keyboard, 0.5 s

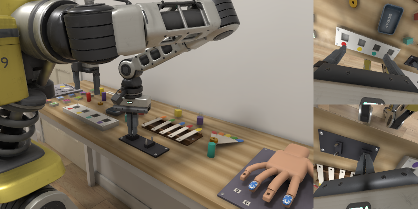R -76 345 726, 0 100 0, -98 0 21, 4. L -278 259 932, 0 100 0, 81 0 -59, 110. Base. Camera 377, 0 33 94, 100 -1 0

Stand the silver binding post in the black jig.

R> z18
